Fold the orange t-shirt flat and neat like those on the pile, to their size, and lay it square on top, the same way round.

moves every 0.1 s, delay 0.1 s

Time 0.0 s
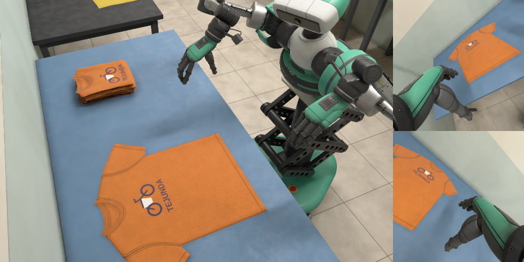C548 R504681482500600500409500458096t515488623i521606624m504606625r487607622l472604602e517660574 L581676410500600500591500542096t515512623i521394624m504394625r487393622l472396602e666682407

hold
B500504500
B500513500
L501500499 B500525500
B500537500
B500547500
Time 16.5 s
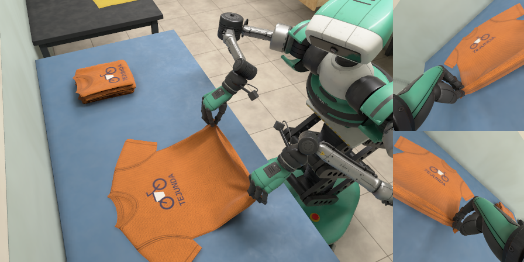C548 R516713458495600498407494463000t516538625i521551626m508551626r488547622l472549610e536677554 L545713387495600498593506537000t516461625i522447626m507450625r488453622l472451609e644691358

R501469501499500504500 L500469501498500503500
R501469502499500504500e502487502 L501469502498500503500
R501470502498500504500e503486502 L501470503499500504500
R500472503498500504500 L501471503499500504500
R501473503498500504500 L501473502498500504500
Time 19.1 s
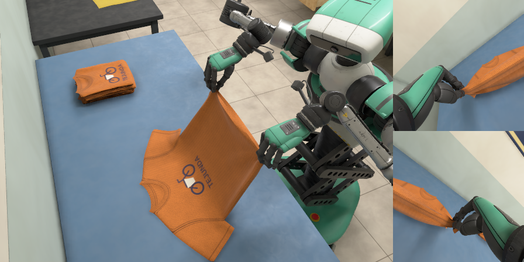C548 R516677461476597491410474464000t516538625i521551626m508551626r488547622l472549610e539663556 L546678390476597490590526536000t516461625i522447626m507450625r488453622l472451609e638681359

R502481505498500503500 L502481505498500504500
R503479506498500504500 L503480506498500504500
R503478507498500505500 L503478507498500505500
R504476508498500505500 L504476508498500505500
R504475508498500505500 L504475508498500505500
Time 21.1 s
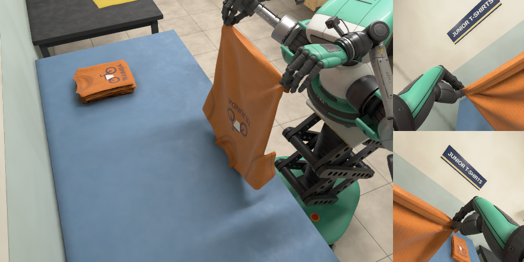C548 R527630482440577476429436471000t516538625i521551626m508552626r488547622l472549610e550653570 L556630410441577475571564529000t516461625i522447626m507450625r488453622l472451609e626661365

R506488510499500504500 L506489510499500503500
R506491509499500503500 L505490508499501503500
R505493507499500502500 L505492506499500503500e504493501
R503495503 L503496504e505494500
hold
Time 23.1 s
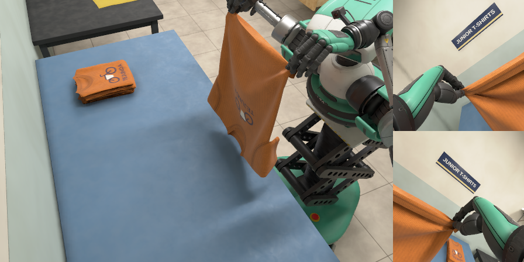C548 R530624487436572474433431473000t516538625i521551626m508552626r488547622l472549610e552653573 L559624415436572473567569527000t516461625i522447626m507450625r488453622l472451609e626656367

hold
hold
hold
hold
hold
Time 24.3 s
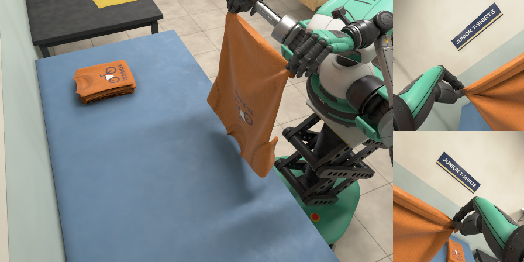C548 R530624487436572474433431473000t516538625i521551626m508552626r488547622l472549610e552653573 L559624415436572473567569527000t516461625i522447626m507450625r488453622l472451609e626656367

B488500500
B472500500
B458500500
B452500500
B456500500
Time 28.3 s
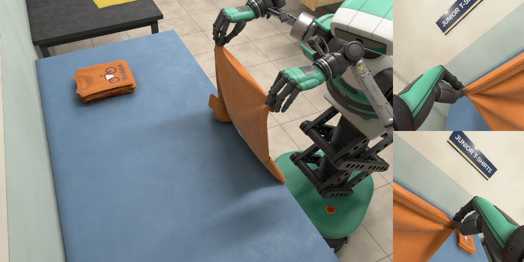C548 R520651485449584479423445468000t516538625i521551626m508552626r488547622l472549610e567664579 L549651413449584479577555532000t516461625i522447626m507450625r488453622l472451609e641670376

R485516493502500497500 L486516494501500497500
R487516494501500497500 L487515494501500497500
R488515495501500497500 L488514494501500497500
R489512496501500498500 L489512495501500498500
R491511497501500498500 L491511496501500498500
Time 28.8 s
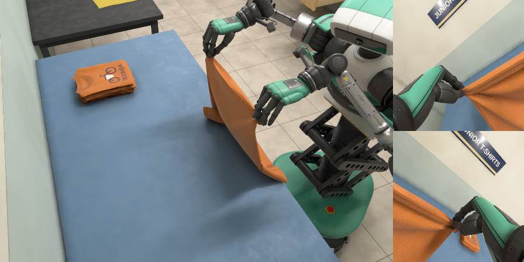C548 R513659482454587481419451467000t516538625i521551626m508552626r488547622l472549610e565666577 L542659410454587481580550533000t516461625i522447626m507450625r488453622l472451609e639673376

R493509497 L493510497501500498500
R494508498501500499500 L495508498
L497504499
hold
R501499500
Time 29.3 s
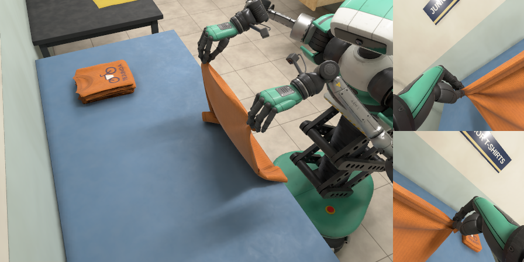C548 R510663481456588483418453467000t516538625i521551626m508552626r488547622l472549610e564667575 L539663409456588482582548533000t516461625i522447626m507450625r488453622l472451609e638675377

hold
hold
hold
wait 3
L500499500500500499500
hold
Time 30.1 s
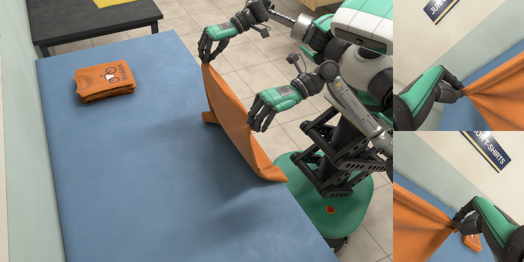C548 R510663481456588483418453467000t516538625i521551626m508552626r488547622l472549610e564667575 L539663409456588482581548533000t516461625i522447626m507450625r488453622l472451609e638675377

R500500500 L500500500
R497503499500500499500 L498503499501500500500e502498499
R493507497500500498500 L494507497501500499500
R489512495501500497500 L489512495501500498500
R485516494502500497500 L485516494501500497500
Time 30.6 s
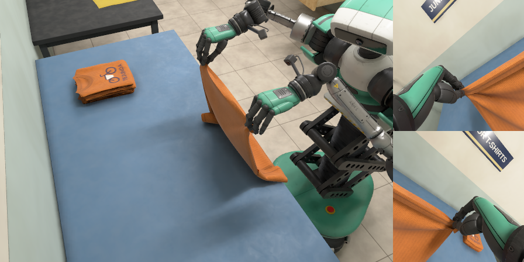C548 R508665480458589483418454467000t516538625i521551626m508552626r488547622l472549610e563667575 L537665408457589483582546533000t516461625i522447626m507450625r488453622l472451609e638675377

R483519493502500497500 L482519492502500496500
R481521492502500496500 L481521491502500496500
R479524491502500495500 L479524491502500495500
R477526491502500495500 L478525490502500495500
R476527491502500495500 L476527490502500495500
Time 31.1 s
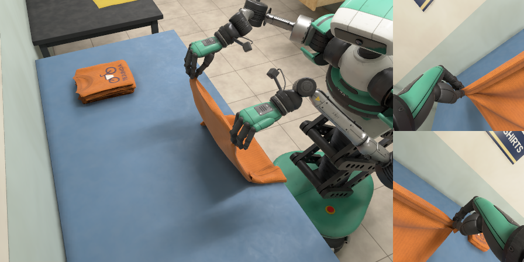C548 R499675476464592486415462465000t516538625i521551626m508552626r488547622l472549610e560670569 L529675405464592485585539535000t516461625i522447626m507450625r488453622l472451609e633678379

R476528490502500495500 L476527489502500495500
R477527490502500495500 L476527490502500495500
R477527490502500494500 L477527490503500494500
R478525491502500494500 L478526490502500495500e487501511
R479524492502500495500 L480524491502500495500
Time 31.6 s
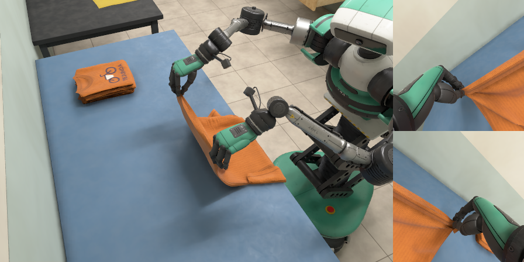C548 R486692471476596490411474464000t516538625i521551626m508552626r488547622l472549610e557673560 L515691399475596490589526536000t516461625i522447626m507450625r488453622l472451609e626682385

R482521493502500496500 L483521492502500496500
R485519494502500496500 L485519493502500496500
R487515495502501497500 L487515494501499497500
R490511495501500498500 L490511496501499498500
R495507497 L494506498500500499500
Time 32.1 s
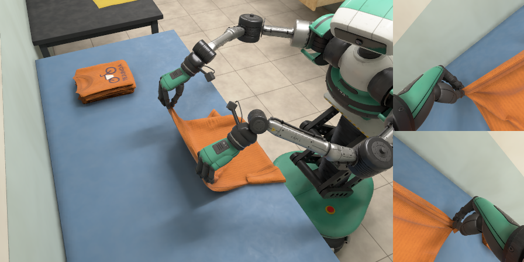C548 R477702467483598494409482463000t516538625i521551626m508551626r488547622l472549610e554676550 L506702396483598493591518537000t516461625i522447626m507450625r488453622l472451609e619682391

R498502500500500500500 L498502499
hold
L501499500500500500500
hold
hold
hold
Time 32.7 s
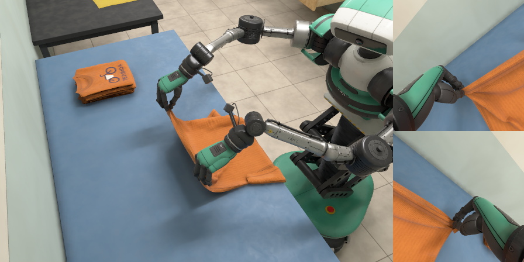C548 R476703467484598493409482463000t516538625i521551626m508551626r488547622l472549610e554676548 L505703395484598493591518537000t516461625i522447626m507450625r488453622l472451609e617682393

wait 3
R501500500 L501500500
R502500500 L502500500 B501500500
R504500501 L504499501 B503499500
R506499501 L505499501 B505499500
R507500502 L506500502 B507498500
R507500503 L508500502 B509498500
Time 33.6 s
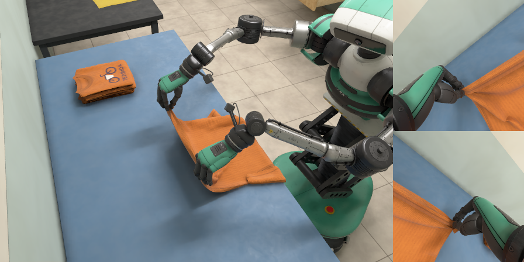C548 R477703467483598493409482463000t516538625i521551626m508551626r488547622l472549610e553676549 L506703395483598493591518537000t516461625i522447626m507450625r488453622l472451609e617683392

R509500502 L510499502 B510498500
R511500502 L511499503 B511498500
R513499503 L513500502 B512497500
R514499504 L514499503 B513497500
R514500504 L514500504 B514497500
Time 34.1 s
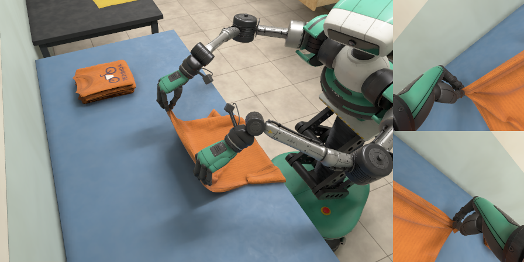C548 R476703467483598493409482463000t516538625i521551626m508551626r488547622l472549610e548677553 L506703395483598493591518537000t516461625i522447626m507450625r488453622l472451609e616684386

R515500503e502496510 L515500504 B515497500
R516499503 L516500503 B516496500
R516499504 L517500503 B516496500
R516499504 L517499505e512498491 B516496500
R517499504 L517499505 B517496500
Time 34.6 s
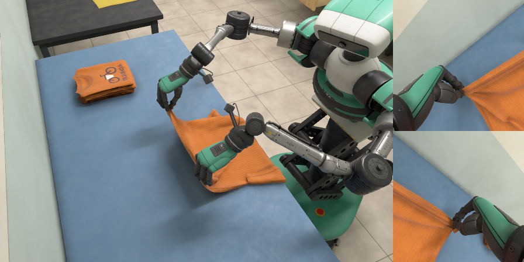C548 R476703467483598493409482463000t516538625i521551626m508551626r488547622l472549610e542676557 L506703395483598493591518537000t516461625i522447626m507450625r488453622l472451609e614686380

R518499503 L517499503 B517496500
R516500504 L516500503 B516497500
R516500503 L515500504 B515497500
R516499504 L516499504 B515497500
R515499503 L515499504 B515497500
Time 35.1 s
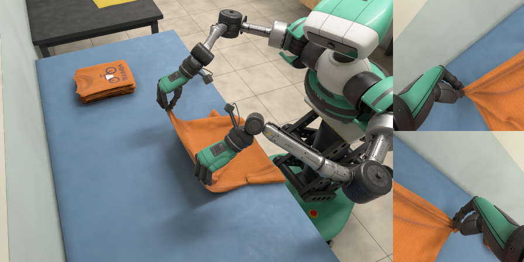C548 R476703467483598493409482463000t516538625i521551626m508551626r488547622l472549610e535676560 L506703395483598493591518537000t516461625i522447626m507450625r488453622l472451609e611686374

R513500503 L514499503 B514497500
R512500503 L512500502 B512497500
R512499503 L511499503 B511497500
R511498503 L511498503 B510498500
R509499502 L509499502 B509498500
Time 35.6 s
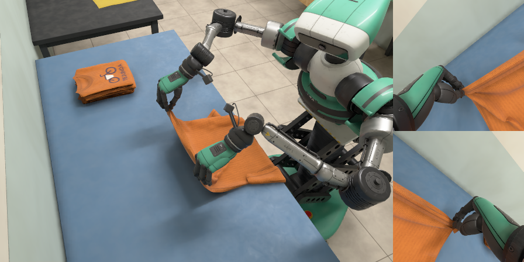C548 R476703467483598494409482463000t516538625i521551626m508551626r488547622l472549610e529676561 L505703395483598493591518537000t516461625i522447626m507450625r488453622l472451609e609687370

R506500501 L507501501 B507498500
R505499501 L505500501 B505499500
R504499501 L504499502 B503499500
hold
R502499500 L502499500
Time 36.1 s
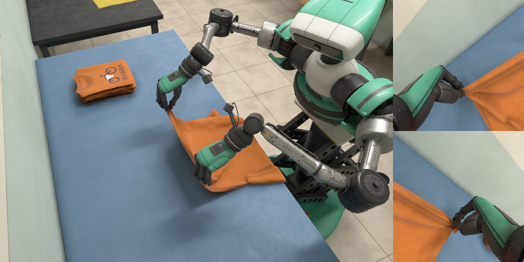C548 R476703467484598494409482463000t516538625i521551626m508551626r488547622l472549610e526676562 L505703395484598493591518537000t516461625i522447626m507450625r488453622l472451609e608687368

hold
hold
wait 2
R500500500 L500500500
R497504499500500499500 L497504499500500499500
R494509497 L494509497
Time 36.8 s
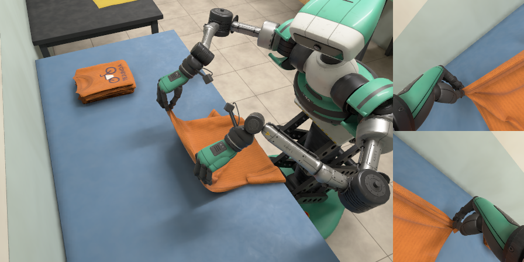C548 R476703467484598494409482463000t516538625i521551626m508551626r488547622l472549610e526676562 L506703395484598493591518537000t516461625i522447626m507450625r488453622l472451609e608687368

R490513496501500498500 L490513495501500498500
R487516495502500498500 L487515494501500498500
R484518493501500497500 L484518493501500497500
R482520492501500497500 L482521492502500497500
R480521492501500497500 L480522491502500497500
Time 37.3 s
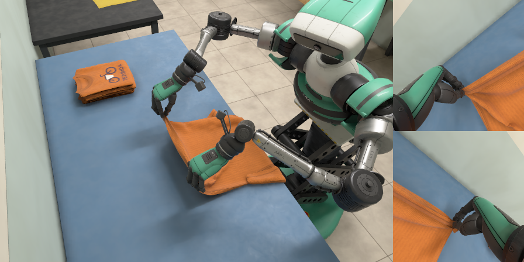C548 R471710465488599495408487462000t516538625i521551626m508551626r488547622l472549610e524678558 L500710393488599495592514537000t516461625i522447626m507450625r488453622l472451609e604690370

R479522491502500497500 L479522490501500497500
R478522491502500497500 L478521490501500496500
R477521491501500497500 L478521490501500496500
R478519491501500497500 L478519491501500497500
R479517491501500497500 L479517491501500498500
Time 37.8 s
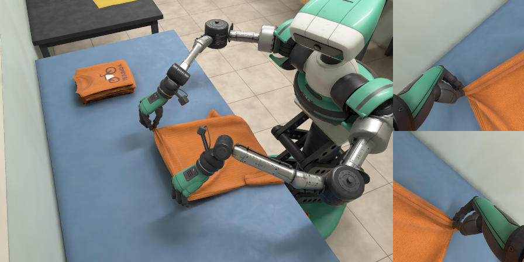C548 R460722460494600498408494462000t516538625i521551626m508551626r488547622l472549610e521682548 L489722388495600498593506537000t516461625i522447626m507450625r488453622l472451609e595692376

R480514492501500497500 L480515491501500498500
R482513493 L482513492501500498500
R486510494501501499500 L486509494
R490507496 L489506495500500499500
R494503497500500500500 L494503497
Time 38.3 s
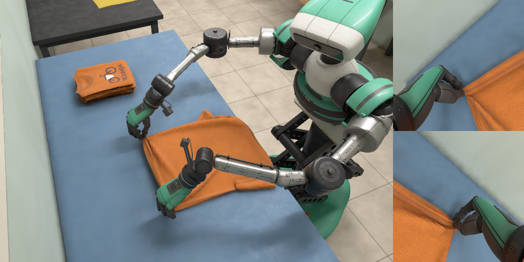C548 R450729456499600500407499462000t516538625i521551626m508551626r488547622l472549610e520684537 L479730385499600500593501537000t516461625i522447626m507450625r488453622l472451609e586693384

hold
hold
R501499501
hold
hold
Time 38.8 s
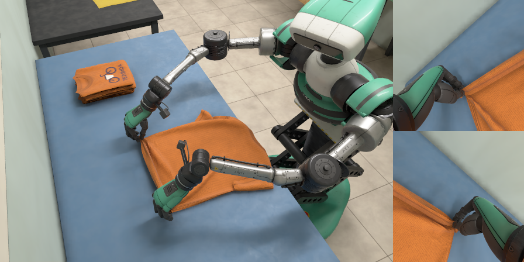C548 R448731455500600500407500462000t516538625i521551626m508551626r488547622l472549610e520685535 L477731384500600500593500537000t516461625i522447626m507450625r488453622l472451609e585693386

R500502500t505539479i497478489m497488493r500502500l500502500 L500502500t504460478i496524488m498510494r500497500l500497501
R500504500t502517492i499499499m496501498r500508500l498510501 L500505500t501483492i498506497m498496499r499489501l498487502
R500506500t500490499i501517500m496517500r499525501l499522501 L500506500t499512499i499484500m499481501r499478502l499475501
R500505500t499478500i499524500m496524500r499527500l500523500 L500505500t499523500i499479500m501475501r500478500l501475500
R500504500t499473501i499521499m497520500r500519499 L500503500t499528501i499479499m501480500l502484499e501498499
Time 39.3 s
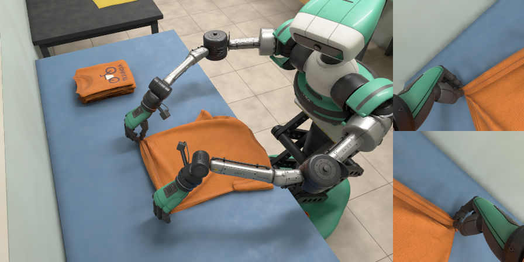C548 R448732455500600500407500462002t516540623i521557626m506557625r487558622l470560611e520685535 L477733384500600500593500537001t516459623i521443627m504443625r487442623l470438611e585693386

R500502499t499484501m499511500r501508499l501509499 L500502500t499516500m500488499r501491498l502492499
R499501499t500495500i500504499l501506499 L500501499t500505500i500496499m500496500r500494499
R498499499m500501500 L498500499500500501500
R497499499500500501500t500501500r500501500 L496499499t500499500
R495499498499500502500 L495499498499500502500
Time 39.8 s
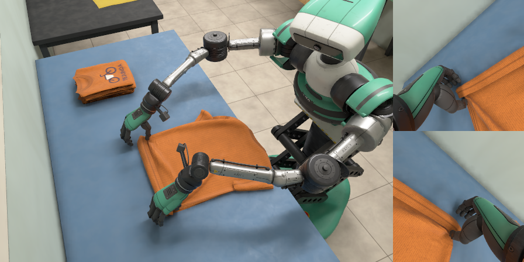C548 R447734455500600500407500462046t515516624i521577625m504577626r488577622l472579609e520686534 L477734383500600500593500537046t515484624i521423625m504423625r487424621l473421610e585693386

R493499497499500503500 L494499497499500503500
R492499497499500503500 L493499496499499503500
R492499496498500503500 L492499496499500503500
R491499497498500504500 L491499496498500504500
R491499497498500504500 L491499497498500504500
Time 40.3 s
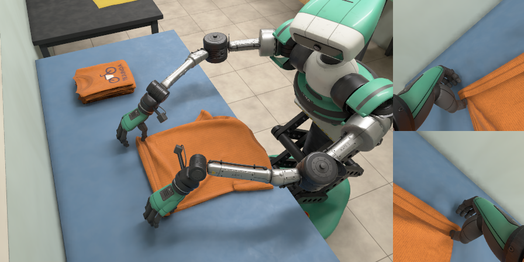C548 R444734454496600498407495462046t515516625i521577625m504577626r488577622l472580609e520686532 L473734382496600499593504538045t515483624i521423625m504423626r487423621l473421610e583693388

R491499496499500504500 L491499497498500504500
R491499496499500504500 L491498496498500504500
R491498496498500504500 L491498496498500504500
R490498496498500504500 L490499496498500504500
R490499496498500505500 L489499495498500505500
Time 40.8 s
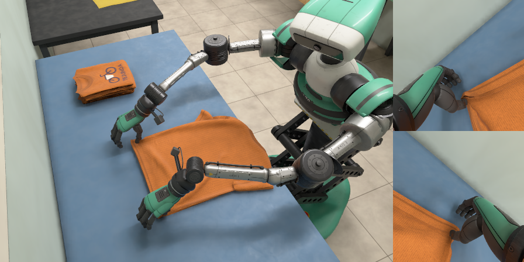C548 R438733451488599495408487463046t515516625i521577625m504577626r488577622l472580609e520687529 L467733380488599495592513537045t515483624i521423625m504423626r487423621l473421610e581693391

R490499496498500505500 L489498495498500505500
R490499495498500505500 L490498495498500505500
R490498496498500505500 L490498496498500505500
R491498496498500505500 L491498497498500505500
R492497497498500505500 L493498497498500505500
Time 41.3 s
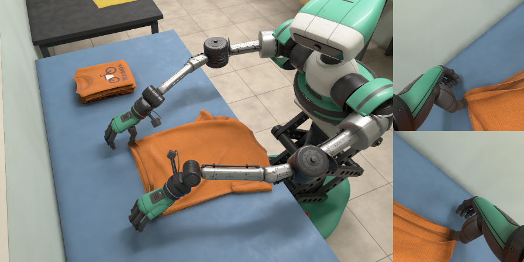C548 R432733449480598492410478463046t515516625i521577625m504577626r488577622l472580609e521688526 L461733377480598492591522536046t515484624i521423625m504423626r487423621l473421610e579693394

R494497497498500505500 L494497497498500505500
R495494498498500505500 L495495498498500505500
R496491498498500505500 L496491499498500505500
R497487499498500504500 L497487499498500504500
R498485499498500504500 L498484498498499504500
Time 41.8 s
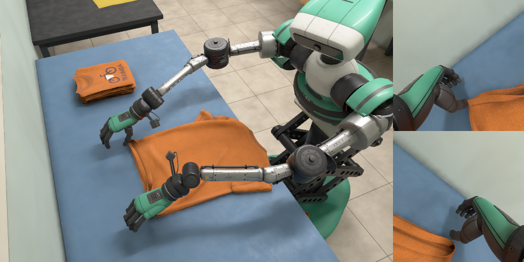C548 R429730447471595488412469464046t515516625i521577625m504577626r488577622l472580609e521688526 L458730376471595489588531535046t515484624i521423625m504423626r487423621l473421610e578693395

R498482499498500504500 L498482499498500504500
R498482500499500504500 L499483499498500504500
R499487500499500503500 L499488500
L500495500
hold
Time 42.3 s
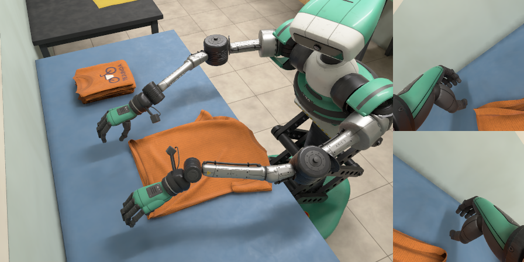C548 R427722447465593486414462465046t515516625i521577625m504577626r488577622l472580609e520686528 L456722375465593486586538535046t515484624i521423625m504423626r487423621l473421610e580692393

hold
hold
hold
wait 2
R503500501501500498500 L501501501
R505500502501500497500 L502502502501500499500
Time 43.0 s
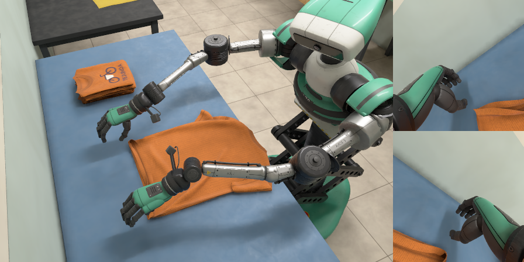C548 R427722447465593486414462465046t515516625i521577625m504577626r488577622l472580609e520686528 L456722375465593486586537535046t515484624i521423625m504423626r487423621l473421610e580692393

R507499503502500496500 L502504502501500498500
R508499504502500495500 L502504503501500497500
R509500505502500494500 L502505503501500497500
R510501505503500493500 L502506503502500497500
R510501505503500492500 L502507503502500497500
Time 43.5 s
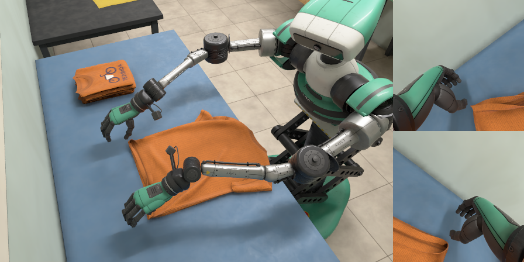C548 R432723449474596489411472464046t515516625i521577625m504577626r488577622l472580609e520685529 L458725376469594487587533535046t515484624i521423625m504423626r487423621l473421610e579692393

R511501505503500492500 L502508503501500497500
R511502505504500492500 L502508503501500497500
R512504505504500492500 L502508502
R512505505504500491500 L501508501500500499500
R511508505503500491500 L501508500500500499500
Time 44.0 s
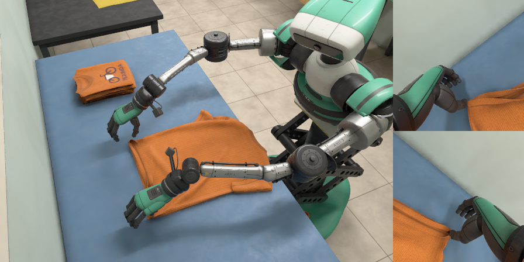C548 R438725452488599495408487463046t515516625i521577625m504577626r488577622l472580609e520683530 L459729378474596489589528536046t515484624i521423625m504423626r487423621l473421610e578693395

R509512504503500492500 L501507501
R508517504503500493500 L500507501
R505517503502500495500 L500507500
R502515501 L500506500
R501512500 L501505500e500499499
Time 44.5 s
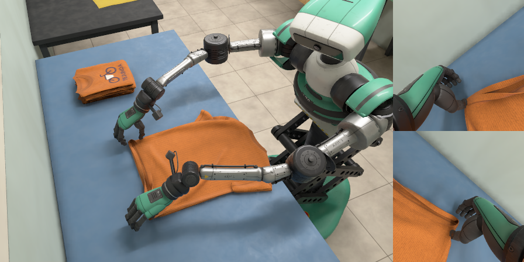C548 R442732454500600500407500462046t515516625i521577625m504577626r488578622l472580609e520685528 L459733378474596490589528536045t515483624i521423625m504423626r487423621l473421610e578694396

R501509500 L501504500
R500505500
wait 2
Lt501502501
hold
Lt501503501
Rt500504500i500497500m500496500r500496500l500497500
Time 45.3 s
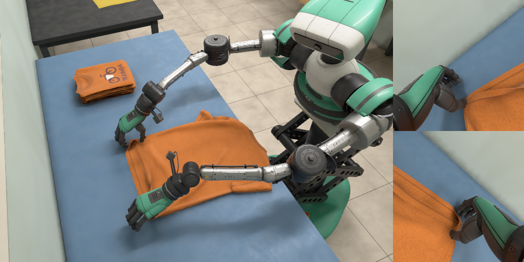C548 R443735454500600500407500462046t515516625i521577625m504577626r488578622l472580609e520686528 L459734378475596490589527536044t515482624i521423625m504423626r487423621l473421610e578694395

Rt500506500i500496500m500494500r500495500l500495500
Ri500496500r500495500l500495500 Lt501504500
Rt500505500i500496500m500494500r500495500l500495500
Rt500504500i500496500m500494500r500495500l500495500
Rt500505500i500496500m500494500r500495500l500495500 Lt500504501
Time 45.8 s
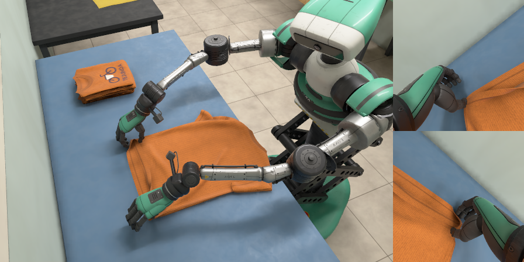C548 R443735454500600500407500462033t515523625i521572625m504569626r488571622l472573609e520686528 L459734378475596490589527536044t515482624i521423625m504423626r487423621l473421610e578694395

Rt500505500i500496501m500494500r500495500l501495500
Rt500505500i500496501m500494500r500495500l501495500 Lt500505501
Rt500505500i500495500m500494500r500495500l500495500
Rt500505500i500492500m500494500r500495500l500495500
Rt500505500i500493500m500494500r500495500l500495500
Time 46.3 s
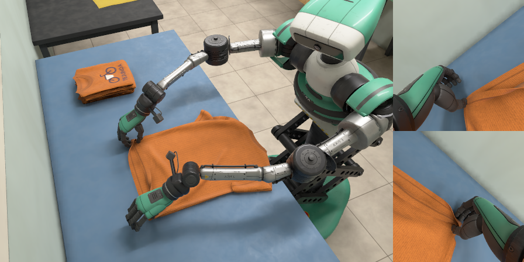C548 R443735454500600500407500462019t515529625i521566626m504561626r488563622l473566609e520686528 L459734378475596490589527536044t515482625i521423625m504423626r487423621l473421610e578694395

Rt500506500i500493500m500494500r500495500l500495500
Rt500506499i500492499m500494499r500495500l500495500 Lt501506500
Rt500506499i500493499m500493499r500495500l500495500
Rt500505500i500493500m500494500r500494500l500495500
Ri500494500m500494500r500494500l500495500 L500504500
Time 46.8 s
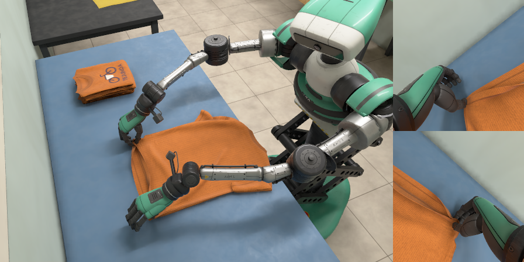C548 R443735454500600500407500462002t515536624i521555626m504552626r488556622l472558609e520686528 L459734378475596490589527536044t515483624i521423625m504423626r487423621l473421610e578694395

Rt500506499i500493498r500494500l500495500
Rt500508499r500495500l500494500
Rt502522492i499489496m501493496 Lt501506500
Rt504538482i497482492m502489494
Rt507548472i496477487m502487491 Lt501507500
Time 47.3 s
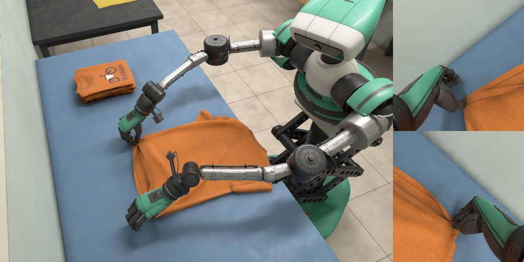C548 R443735454500600500407500462000t515537626i522548625m503548626r488547622l472549609e520686528 L459734378475596490589528536045t515483624i521423625m504423626r487423621l473421610e578694395

Rt507546473i496477488m503487492
Rt507544474
hold
hold
Lt501506501
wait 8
Lt501505501
hold
hold
hold
hold
hold
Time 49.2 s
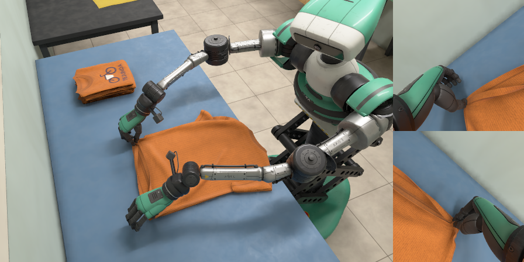C548 R443735454500600500407500462000t514540625i521548625m503548626r488547622l472549609e520686528 L459734378475596490589528536045t515483625i521423625m504423626r487423621l473421610e578694395

R499501500
R499502500 Lt501506500
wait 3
R499501500
R498501500
R496500501
R494500502
R492499503
